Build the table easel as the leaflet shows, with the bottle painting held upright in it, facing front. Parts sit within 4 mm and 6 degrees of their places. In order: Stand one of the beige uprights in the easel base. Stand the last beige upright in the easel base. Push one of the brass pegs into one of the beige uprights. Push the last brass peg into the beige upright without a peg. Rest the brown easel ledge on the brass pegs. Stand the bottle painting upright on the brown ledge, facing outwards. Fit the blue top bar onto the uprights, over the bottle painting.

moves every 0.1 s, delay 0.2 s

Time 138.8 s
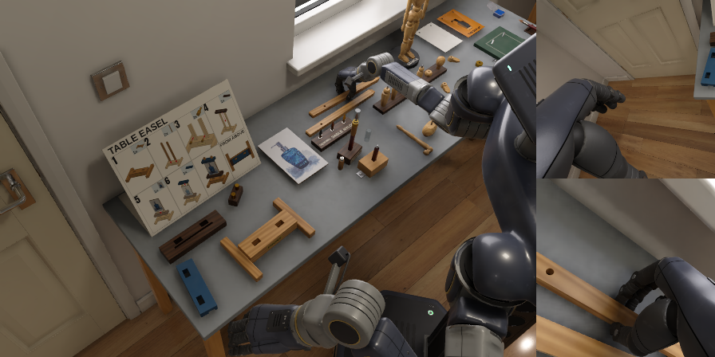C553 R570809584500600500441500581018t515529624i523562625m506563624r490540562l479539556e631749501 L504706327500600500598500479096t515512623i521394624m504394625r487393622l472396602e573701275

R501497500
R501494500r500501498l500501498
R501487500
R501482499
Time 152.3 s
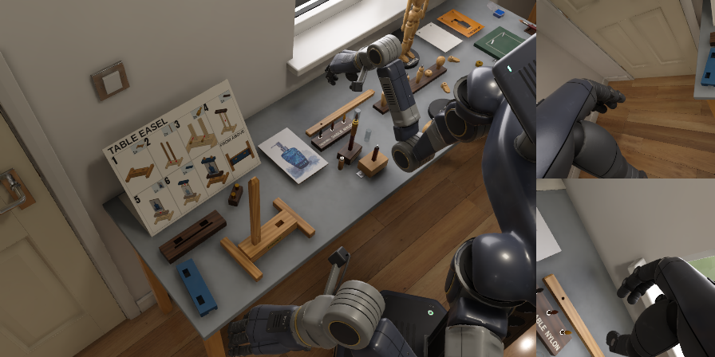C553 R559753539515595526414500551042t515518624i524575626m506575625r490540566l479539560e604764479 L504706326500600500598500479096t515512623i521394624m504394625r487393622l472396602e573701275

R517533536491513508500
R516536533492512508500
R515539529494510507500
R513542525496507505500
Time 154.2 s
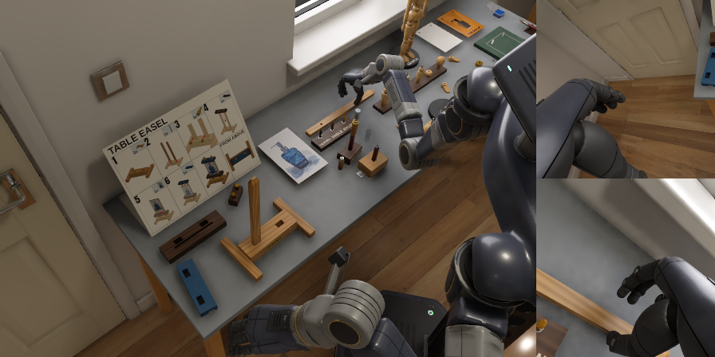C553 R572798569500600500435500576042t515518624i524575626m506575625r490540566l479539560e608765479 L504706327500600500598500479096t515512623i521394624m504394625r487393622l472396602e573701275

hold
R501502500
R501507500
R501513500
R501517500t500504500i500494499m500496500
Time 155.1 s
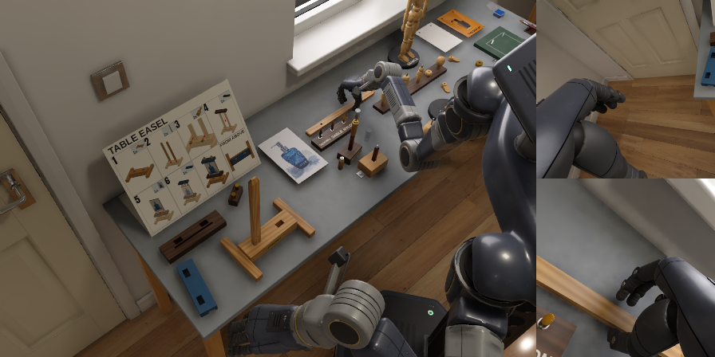C553 R572807569500600500435500576034t515522624i524570625m506572625r490540566l479539560e608765477 L504706327500600500598500479096t515512623i521394624m504394625r487393622l472396602e573701275

R501502499i500495500m500496500
Rt500504500i500496500m500496500
Rt500504500i500495500m500496500
R501499500t500499500i500499500m500496500
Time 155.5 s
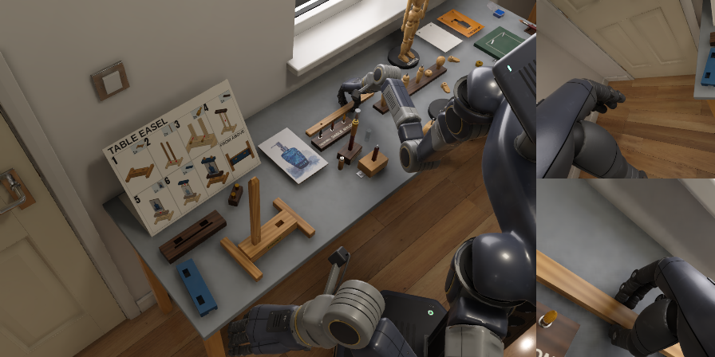C553 R572809569500600500435500576025t515526624i524565625m506567625r490540566l479539560e609765477 L504706327500600500598500479096t515512623i521394624m504394625r487393622l472396602e573701275

Rm500496500
Ri500501500m500495500
Rt501512498i499494499m500497499r500500499l500500499
R501497500t502524494i498489497m500494497r500500497l500500497
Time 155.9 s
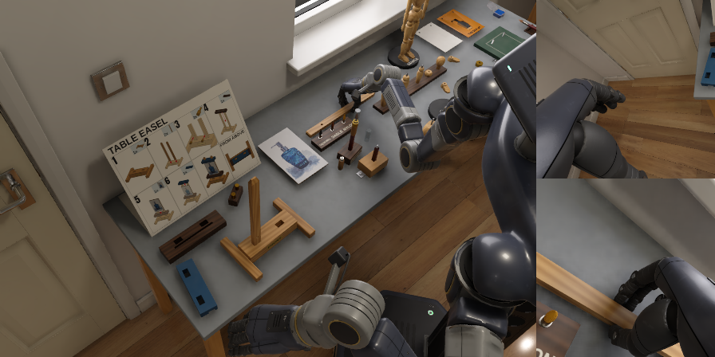C553 R572809569500600500435500576023t515525624i524563625m506563625r490540566l479539560e609765477 L504706327500600500598500479096t515512623i521394624m504394625r487393622l472396602e573701275

R501493500t503531489i498486495m500490494
R501487500t503528490m499488494r500500497l501500497
R501483500t503528489i498484494m499486494r500500497l501501497
R500483500r500500497
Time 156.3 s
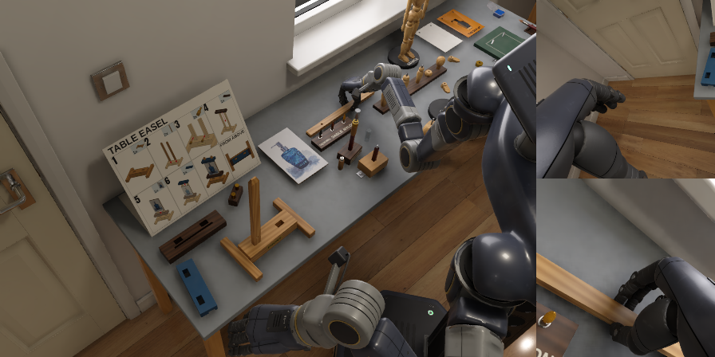C553 R572807569500600500435500576018t515529624i524562626m507563625r490540563l479539557e608765477 L504706327500600500598500479096t515512623i521394624m504394625r487393622l472396602e573701275

R500487500r500500497l500500498
Rr500500497l500500498
R501498500
hold
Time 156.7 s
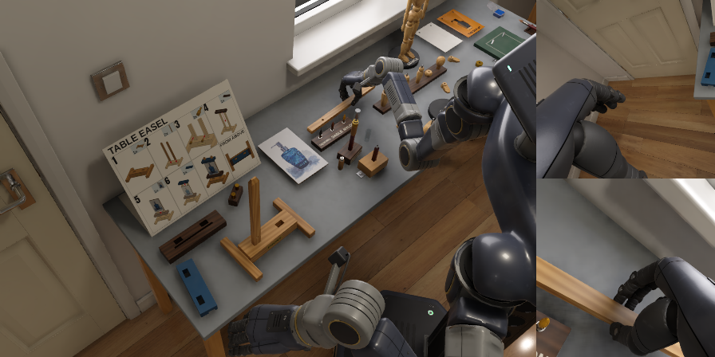C553 R572801569500600500435500576018t515529624i525562625m507563625r491540560l479540554e608765478 L504706327500600500598500479096t515512623i521394624m504394625r487393622l472396602e573701275

Rr499501498l500501499
R501498500
R501492499
R500485498r500502499l500501499
R498474495501499499500
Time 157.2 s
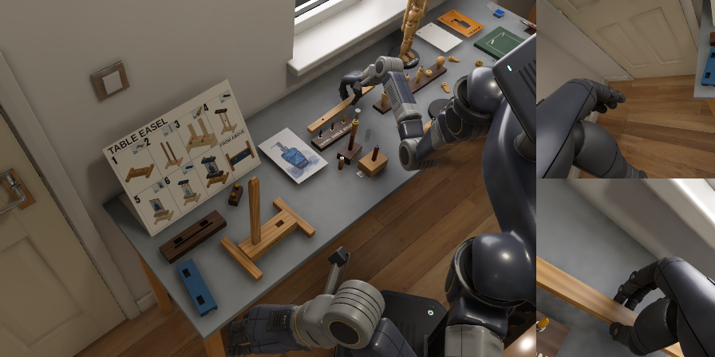C553 R572800569500600500435500576018t515529624i525562625m507563625r490541557l479541552e608765478 L504706327500600500598500479096t515512623i521394624m504394625r487393622l472396602e573701275

R497464492501498498500
R496461488503496495500
R493463485505493492500
R491467481507490490500
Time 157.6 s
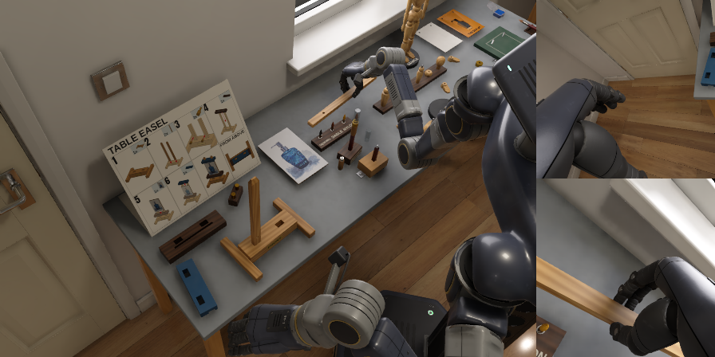C553 R571788567502600502434500575018t515529624i525562625m507563625r490542556l478542551e607764479 L504706327500600500598500479096t515512623i521394624m504394625r487393622l472396602e573701275

R491470479509489489500
R489473475510490488500
R487475471510490489500
R487477469510489490500
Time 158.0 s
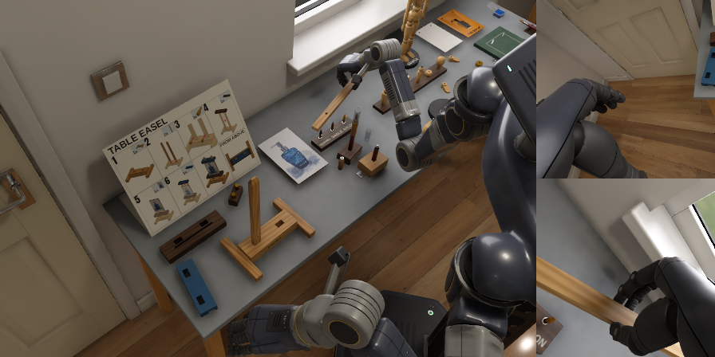C553 R567773559516597516423502564018t515529624i525562625m507563625r490542556l478542551e606764478 L504706327500600500598500479096t515512623i521394624m504394625r487393622l472396602e573701275

R487479467511489490500e504505490
R486481466512489491500
R485484465512489492500
R485486464512489493500
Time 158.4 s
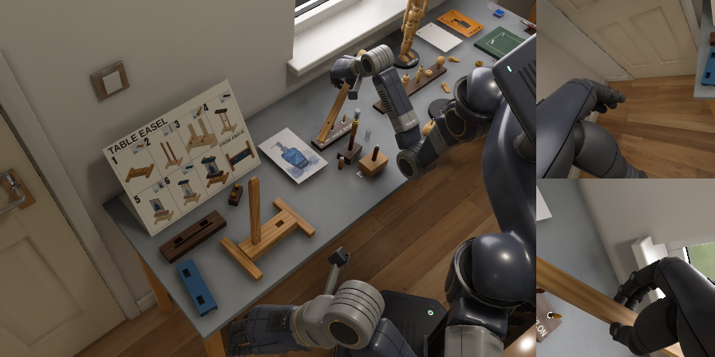C553 R562763545527589537414505552018t515529624i525562625m507563625r490542556l478542551e607766473 L504706326500600500598500479096t515512623i521394624m504394625r487393622l472396602e573701275

R485487463512489493500
R485488463513489494500
R485490463513489495500t504528489
R485492462513488496500
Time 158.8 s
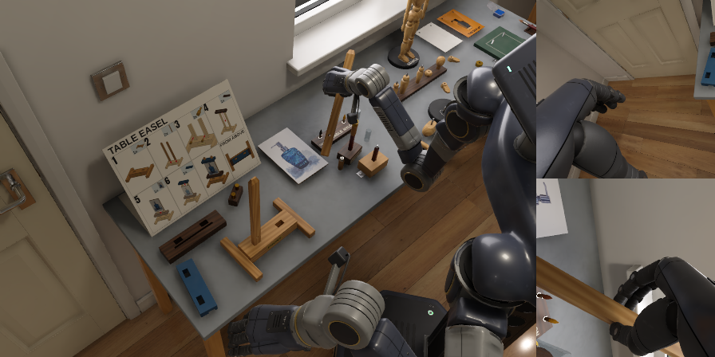C553 R555756530528577558407506537018t515529624i525562625m507563625r490542556l478542551e609769466 L504706326500600500598500479096t515512623i521394624m504394625r487393622l472396602e573701275

R484493461513488497500
R485493461513488498500
R485494462513487498500
R485495462513487499500
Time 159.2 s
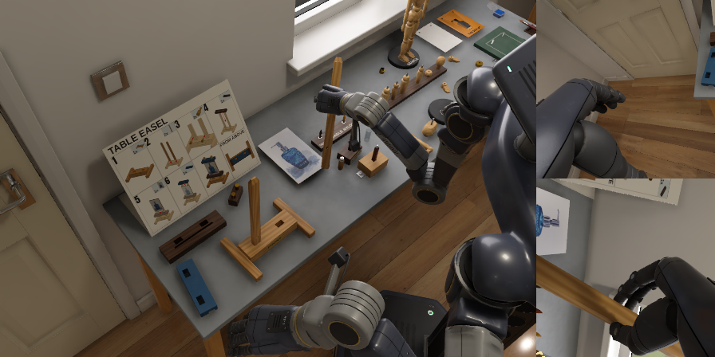C553 R547752513519561577402505521018t515529624i525562625m507563625r490542556l478542551e614771457 L504706326500600500598500479096t515512623i521394624m504394625r487393622l472396602e573701275

R484496462513487500500
R484496461512486501500
R485497462511485501500
R485497462511485502500
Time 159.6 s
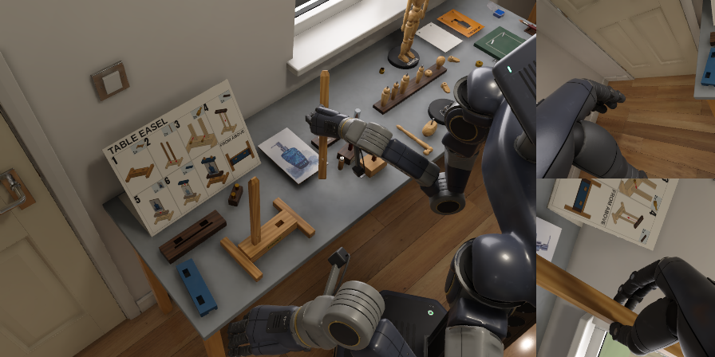C553 R539749496503544590400503501018t515529624i525562625m507563625r490542556l478542551e623771448 L504706326500600500598500479096t515512623i521394624m504394625r487393622l472396602e573701275

R484498462511485503500
R484498462510485503500
R484498462509485504500e514496493
R484499463508484504500
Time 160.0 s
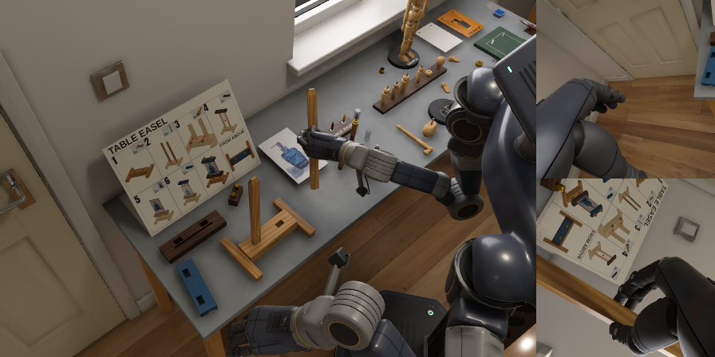C553 R531747478480528594402502479018t515529624i525562625m507563625r490542556l478542551e632770444 L504706326500600500598500479096t515512623i521394624m504394625r487393622l472396602e573701275

R484499464507483504500
R483499463506483504500
R483500464505483505500
R483501467505484505500
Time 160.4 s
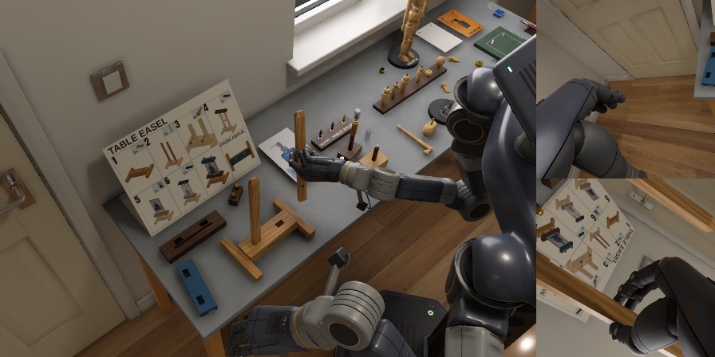C553 R523746461456515589410500455018t515529624i525562625m507563625r490542556l478542551e637768442 L504706326500600500598500479096t515512623i521394624m504394625r487393622l472396602e573701275

R484503470504485504500
R487507476502488503500
R491511484501493501500
R494509490500496501500
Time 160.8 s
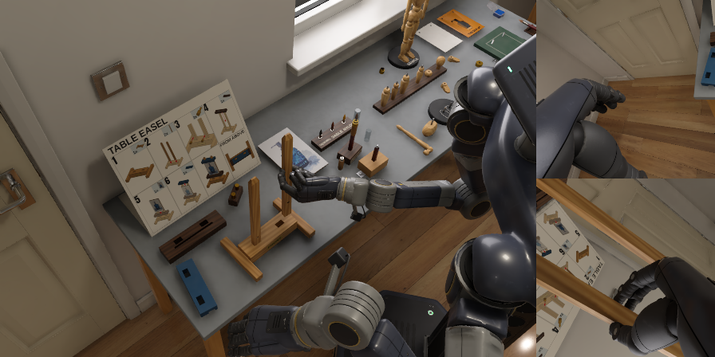C553 R514747446436506576423498436018t515529624i525562625m507563625r490542556l478542551e637769444 L504706326500600500598500479096t515512623i521394624m504394625r487393622l472396602e573701275

R497506495
R500503499
R501500500
hold
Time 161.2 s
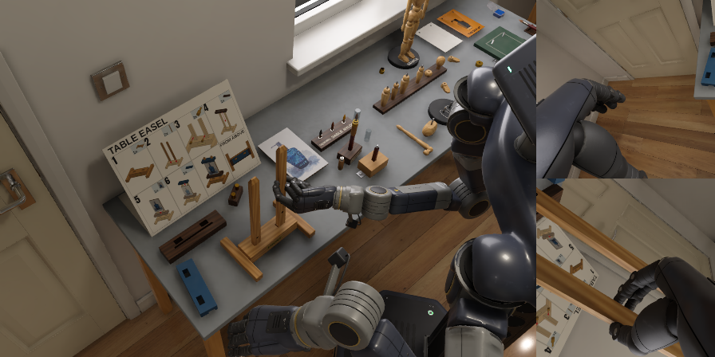C553 R512751441432505573427497432018t515529624i525562625m507563625r490542556l478542551e636769444 L504706326500600500598500479096t515512623i521394624m504394625r487393622l472396602e573701275

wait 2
Rt504528490i496483494
hold
R502500502
hold
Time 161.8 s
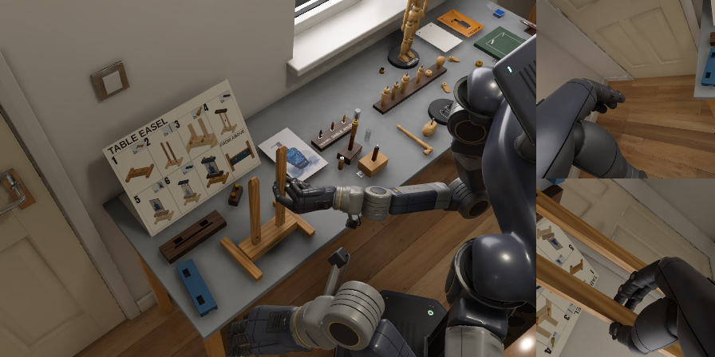C553 R512751441432505573427497432018t515529624i524562626m507562625r490542556l478542551e636769444 L504706326500600500598500479096t515512623i521394624m504394625r487393622l472396602e573701275

R501499502
hold
hold
R501501500502500499500
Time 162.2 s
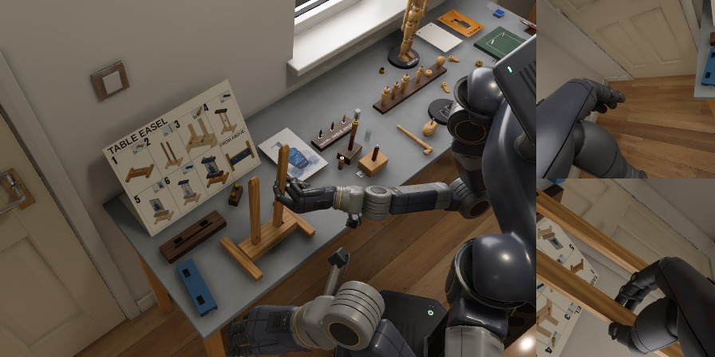C553 R512751442432505573427497432018t516529625i523562626m506562625r490542556l478542551e636769444 L504706326500600500598500479096t515512623i521394624m504394625r487393622l472396602e573701275

R501502500503500498500
R501505500504500497500
R501507500504500497500
R502508500
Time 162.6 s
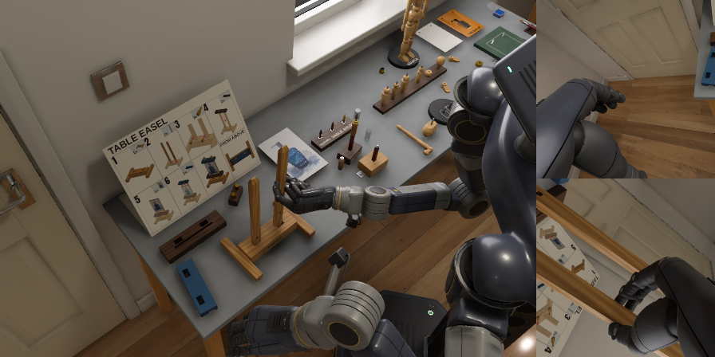C553 R511752442432504573427500432018t516529625i523562626m506562625r490542556l478542551e636769444 L504706326500600500598500479096t515512623i521394624m504394625r487393622l472396602e573701275

R502508501
R501510501t502529489i498484494
R501511501
R501511501
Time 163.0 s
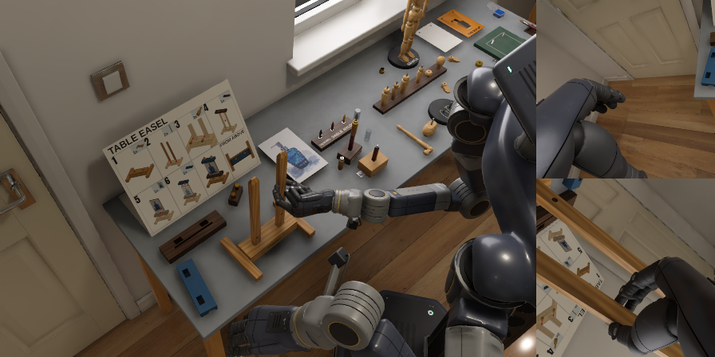C553 R512755441432503573427504432018t516529625i523562626m506561625r490542556l478542551e637769444 L504706326500600500598500479096t515512623i521394624m504394625r487393622l472396602e573701275

R502511501
R502507501
R501504500
hold
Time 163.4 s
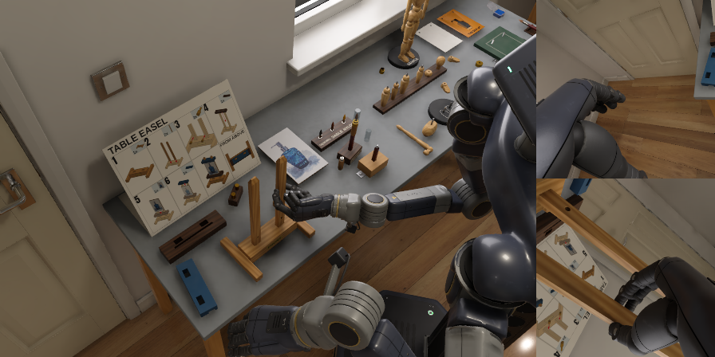C553 R512760441432503573427504432018t516529625i523562626m506562625r490542556l478542551e639768443 L504706326500600500598500479096t515512623i521394624m504394625r487393622l472396602e573701275

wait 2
Rt501515496i499492498m500494498
Rt501500500i500499500m500499500
Rt500499500i500501500m500501500
Rt500498500i500503500m500503500
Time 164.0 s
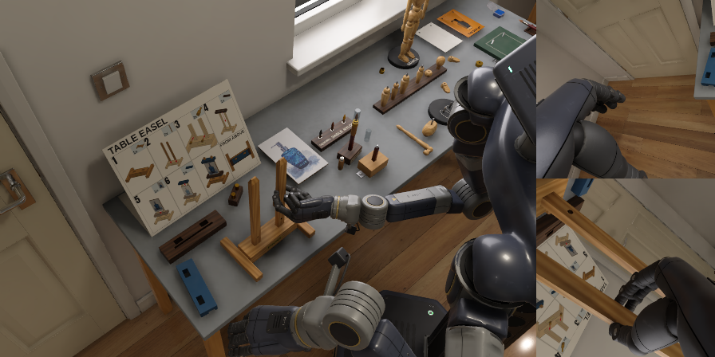C553 R511761441432503573427504432018t515529624i523562626m506562625r490542556l478542551e639768443 L504706326500600500598500479096t515512623i521394624m504394625r487393622l472396602e573701275

Rt500498500i500504500m500504500
Rt500494500i500508500m500508500r500499502l500499501
Rt500492500i500510500m500510500r500497503l500499504
Rr500499506l500499503
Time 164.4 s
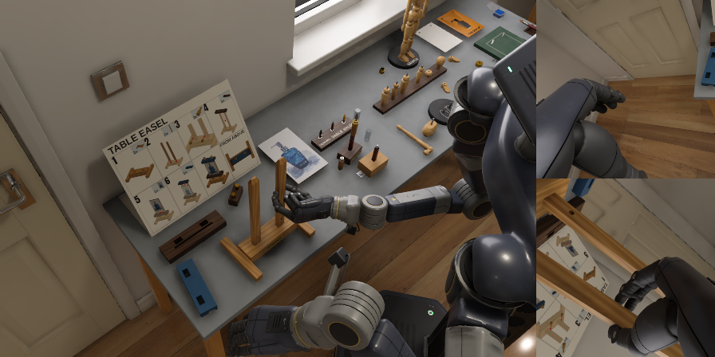C553 R511761441432503573427504432025t515525625i523565626m506565625r490542556l478542551e639768443 L504706326500600500598500479096t515512623i521394624m504394625r487393622l472396602e573701275

Rt500497500r500499504l501499505
R501500501l500500503
Rr500500502l500500503
Rt500501500r500500502
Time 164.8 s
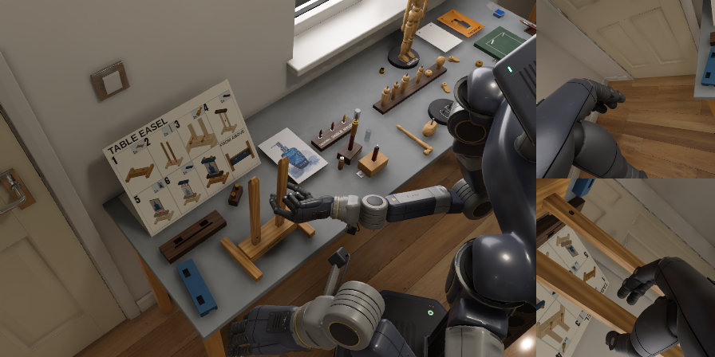C553 R512761441432503573427504432042t515518625i523575626m506575625r490540562l478540555e639768443 L504706326500600500598500479096t515512623i521394624m504394625r487393622l472396602e573701275

R503499499r500500502
R507499495r500500502l501500501
R511499490r500500502
R516499485e510496496
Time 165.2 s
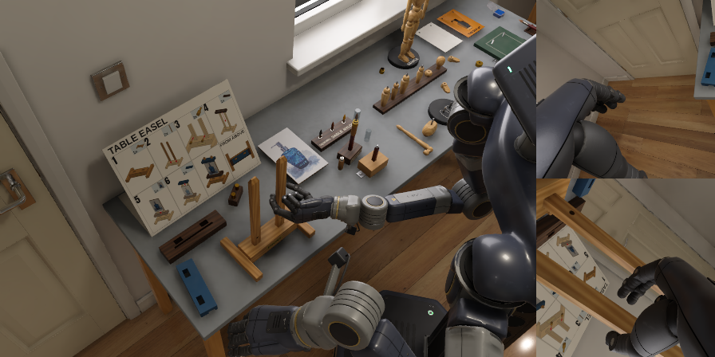C553 R512761441432503573427504432042t515518625i523575626m506575625r490540564l478540558e639768443 L504706326500600500598500479096t515512623i521394624m504394625r487393622l472396602e573701275

R516499484l500499501e510496496
R513499488
R508499494
R504499498
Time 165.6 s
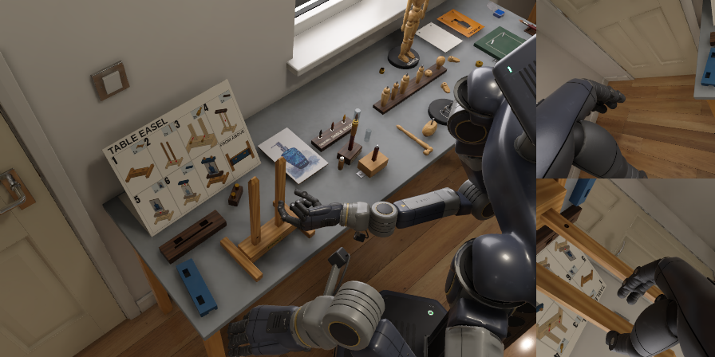C553 R517761435432503573427504432041t515519625i523575626m506575625r490540566l479540559e643766442 L504706326500600500598500479096t515512623i521394624m504394625r487393622l472396602e573701275

hold
hold
hold
hold
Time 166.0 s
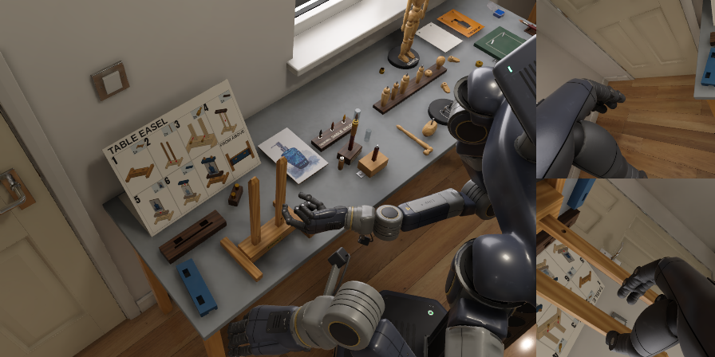C553 R519761433432503573427504432041t515519625i523575626m506575625r490540566l478539560e644766442 L504706326500600500598500479096t515512623i521394624m504394625r487393622l472396602e572701275

hold
hold
hold
hold
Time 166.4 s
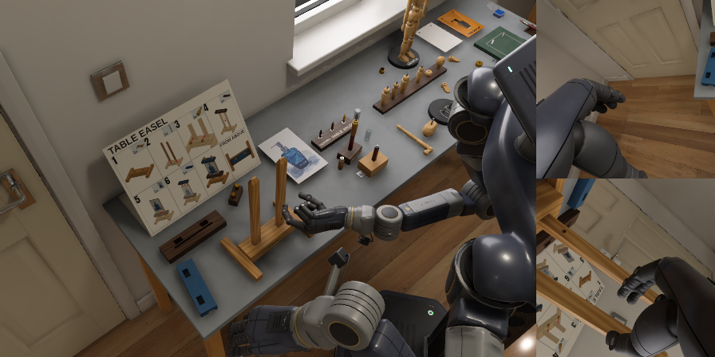C553 R519761433432503573427504432041t515519625i523575626m506575625r490540566l478539560e644766442 L504706326500600500598500479096t515512623i521394624m504394625r487393622l472396602e573701275

hold
hold
hold
hold
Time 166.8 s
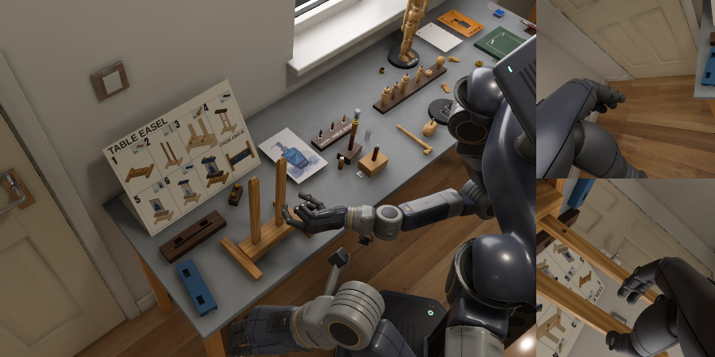C553 R519761433432503573427504432041t515519625i523575626m506575625r490540566l478539560e644766442 L504706326500600500598500479096t515512623i521394624m504394625r487393622l472396602e573701275

hold
hold
hold
R501494499t500506500i501494500m500495500
R502485498
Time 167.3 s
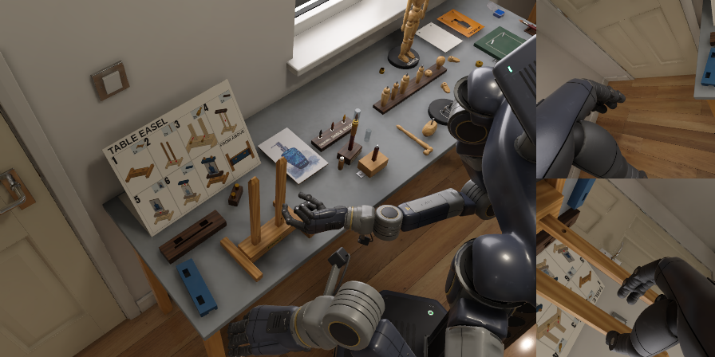C553 R519761433432503573427504432041t515519625i523575626m506575625r490540566l478539560e644766442 L504706326500600500598500479096t515512623i521394624m504394625r487393622l472396602e573701275

R502472497t500504499i500497499m500498499
R501462497t501512497i499493498m500495498r500501498l500500498
R498460498499501499500t500501500i500499500m500499500r500501500l501500500
R495461499498501498500t500498501r500500501
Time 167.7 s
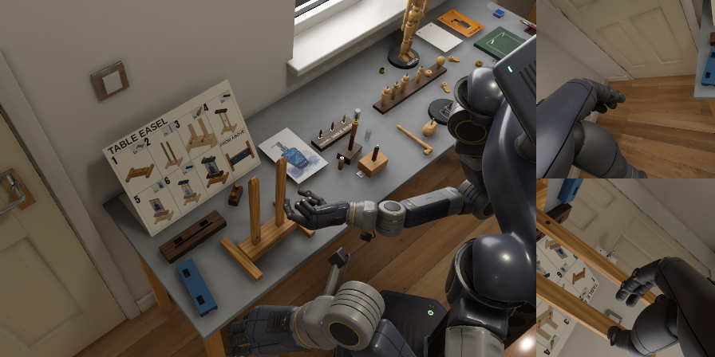C553 R519752432432503573427504432030t515525624i524570625m506570625r490540566l478539560e642767442 L504706326500600500598500479096t515512623i521394624m504394625r487393622l472396602e573701275

R494464500497501497500t499495501l500500501
R493468502495501496500
R493469502494502495500e422490525
R492468502493502495500e431485507
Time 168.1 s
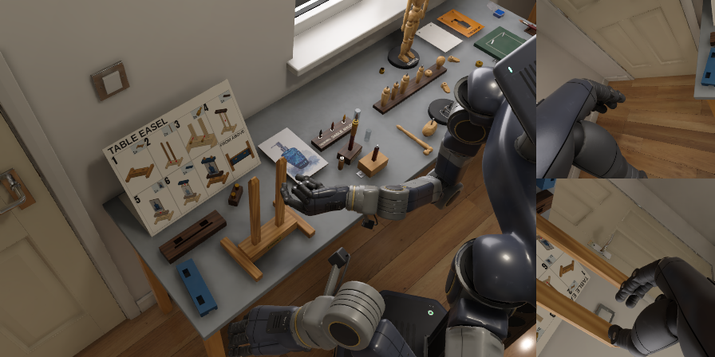C553 R517736431433508574426505433029t515525624i524569626m506569625r490540566l479539560e620771453 L504706326500600500598500479096t515512623i521394624m504394625r487393622l472396602e572701275

R488463503491503493500e432478492
R483455506489504491500e425466483
R477451508487504490500e426455482
R473452512486504490500
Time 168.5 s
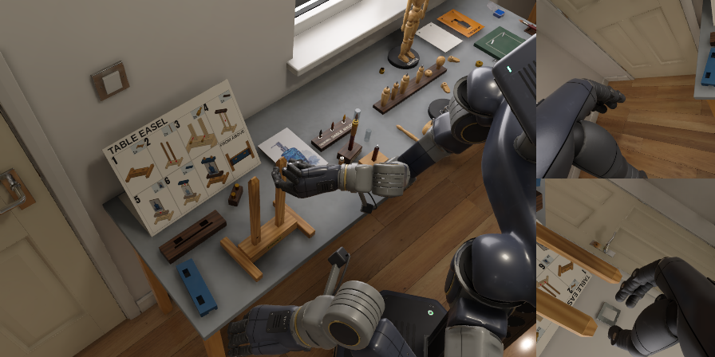C553 R512721432438523575424505435029t515525624i524569626m506569625r490540566l478539560e587765457 L504706326500600500598500479096t515512623i521394624m504394625r487393622l472396602e573701275

R471455516486504490500
R468460520486503491500
R465471524486503491500
R462485528486504491500
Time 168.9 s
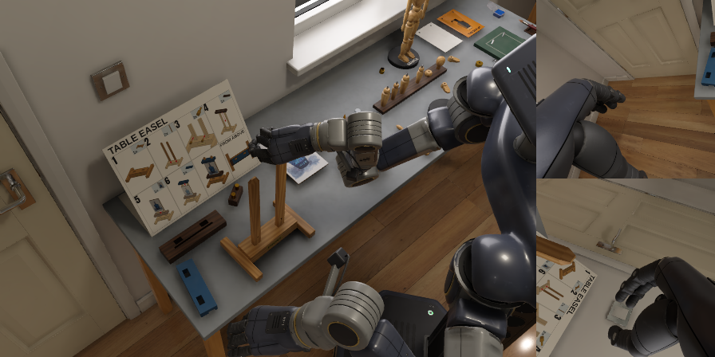C553 R499702437448548571421504439029t515525624i524569626m506569625r490540566l478539560e559743450 L504706326500600500598500479096t515512623i521394624m504394625r487393622l472396602e573701275

R464503531486504492500
R469520532486504492500
R475533529486504492500
R482541526486504493500
